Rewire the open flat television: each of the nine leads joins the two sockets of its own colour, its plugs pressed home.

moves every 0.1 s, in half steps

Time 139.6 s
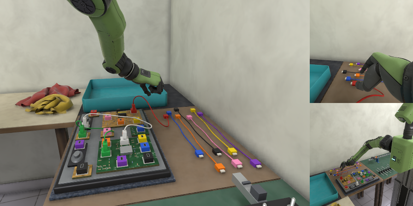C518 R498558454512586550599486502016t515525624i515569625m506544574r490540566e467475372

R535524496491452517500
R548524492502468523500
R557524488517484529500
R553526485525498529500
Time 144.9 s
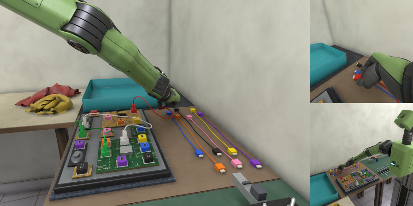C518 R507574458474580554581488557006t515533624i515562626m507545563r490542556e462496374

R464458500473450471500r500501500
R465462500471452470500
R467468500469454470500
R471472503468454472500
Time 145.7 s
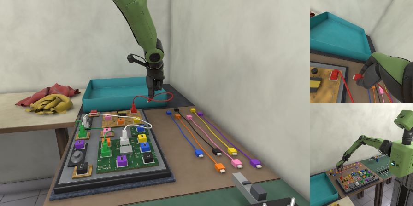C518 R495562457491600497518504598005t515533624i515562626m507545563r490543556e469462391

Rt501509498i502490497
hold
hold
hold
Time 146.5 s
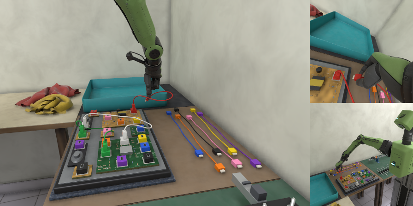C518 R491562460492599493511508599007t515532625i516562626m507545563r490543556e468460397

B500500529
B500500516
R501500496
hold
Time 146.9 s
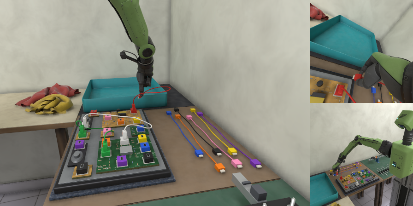C518 R484562469493599492506508600007t515532625i516562626m507545563r490543556e464460404

hold
hold
hold
hold
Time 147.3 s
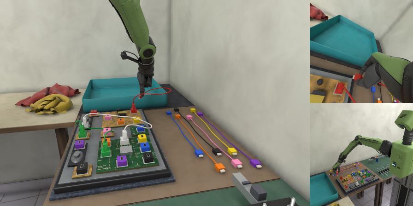C518 R485562468493599493506508600007t515532625i516562626m507545563r490543556e465460403

hold
hold
R482500497494486501500
R463500493487472504500t502511497i501490497
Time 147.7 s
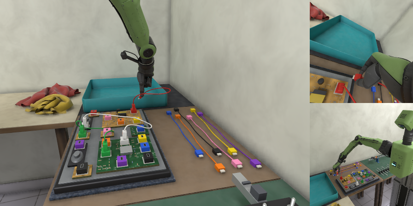C518 R484562468493599491502509600007t515532625i516562626m507545563r490543556e464460404

R445500488483458503500
R435502487481448503500
R431508488490452500500
R436516493499464496500
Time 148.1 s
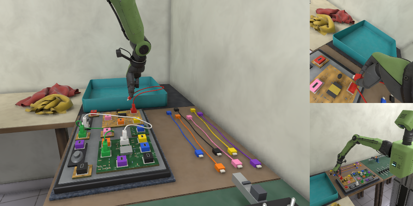C518 R473562465496598478473520594007t516532625i515562626m507545563r490543556e461456412

R458520499506482489500
R479520504509496483500
R488518508509504481500
R489516506509506481500
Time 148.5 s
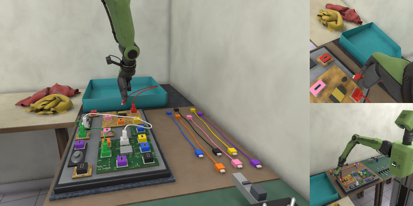C518 R465567466509598483465519592007t516532625i515562626m507545563r490543556e461456413

R491514505509508481500
R491510503509508481500
R492506501509508481500
R494504501509508481500
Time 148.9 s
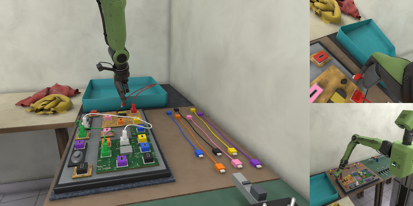C518 R464570466522597489473517595007t516532625i515562626m507545563r490543556e461455413

R494500499509508481500
R492498497509506481500
R491494494510506479500
R491492492510508479500
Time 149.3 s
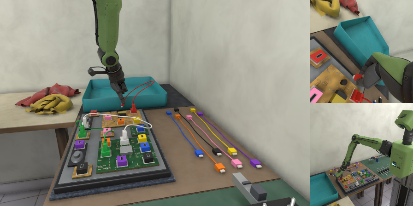C518 R463569466533594494479514597007t516532625i515562626m507545563r490543556e461455413

R488484486513512474500
R481472478515514470500
R466468472516514480500
R455472470512508492500t501514496i502488497
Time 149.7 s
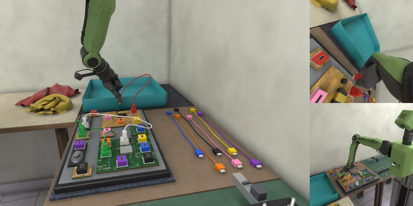C518 R459564462551586499491506599007t516532625i515562626m507545563r490543556e462456410

R446482474495484491500t501516495i502486496
R439496479482460489500t501513496i502487496
R428502481486462502500t501510497i501489497
R423504478497480518500
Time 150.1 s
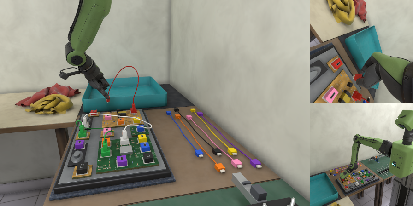C518 R448562458555584503475513596006t516533625i515563626m507545563r490543556e464458406

R437504477507502528500
R454508482513518531500t501510497
R471512493512520526500
R482514499509516518500
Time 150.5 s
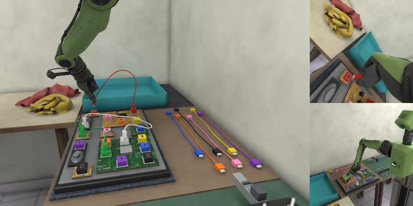C518 R434564453536593507479501598006t516533625i515563626m507545563r490543556e467473388

R492510501505510509500
R498506500503506507500
R500502500
hold
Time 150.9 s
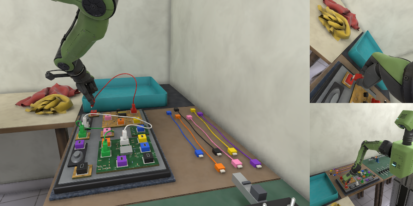C518 R433565454532595507484498599006t516533625i515563626m507545563r490543556e467478384

hold
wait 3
R498498500
hold
hold
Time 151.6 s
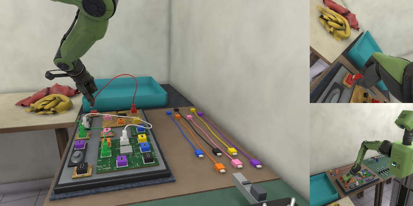C518 R433565454531595507484498599006t516533625i515563626m507545563r490543556e467478384

hold
R506506501
R512510502500498498500
R512514502
R508514501
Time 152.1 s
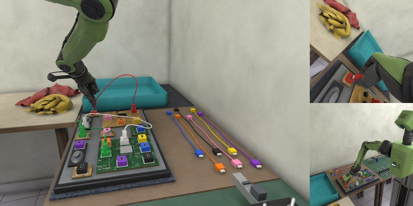C518 R435567454532594507483498599006t516533625i515563626m507545563r490543556e466480382

R504512501502500502500
R502510500
R500508500
R498506500
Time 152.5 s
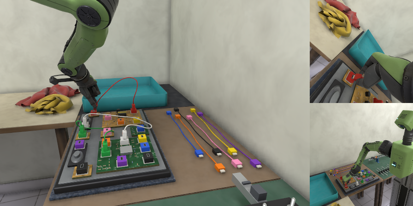C518 R435570454531595508483498599006t516533625i515563626m507545563r490543556e465484379

R498504500
Rt500511497i502488497
R496502499t500512496i502486495
R494502499t501514496i503484495
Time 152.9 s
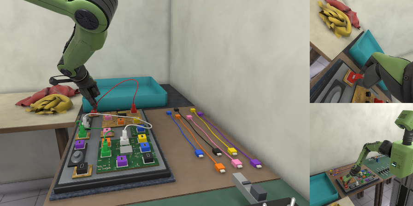C518 R435570454531595508483497598006t515533624i515563626m507545563r490543556e465485378

R492502499t502516495i503483494
R492500499500498500500t503519494i503482494
R492502499t504520493i503480493
R490502498500500498500
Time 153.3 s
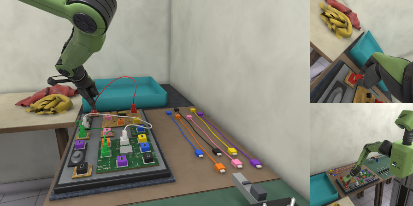C518 R434570454531595509482497598006t513533624i515562626m507545563r490543556e464487376

R488504498t505520493
R488504498t503519494
R490504498
R494504499500500500500
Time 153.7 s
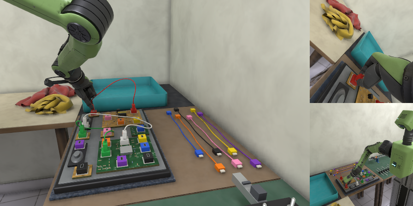C518 R431570453532594509482497598006t513533624i515562626m507545563r490543556e462492373

R500502500
R504500501
R506500501
R506500501
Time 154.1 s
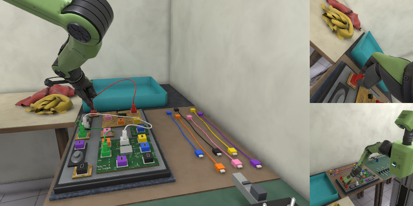C518 R432570453532594509482497598006t513533624i515562626m507545563r490543556e462491374

hold
hold
Rt503515495i502485495
Rt503510497i502490497
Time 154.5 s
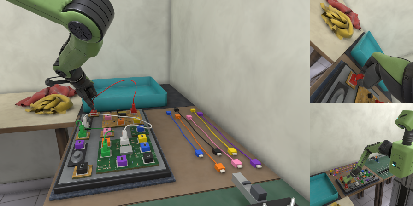C518 R432570454532594509482497598006t513533624i515562626m507545563r490543556e463491374

hold
hold
hold
hold
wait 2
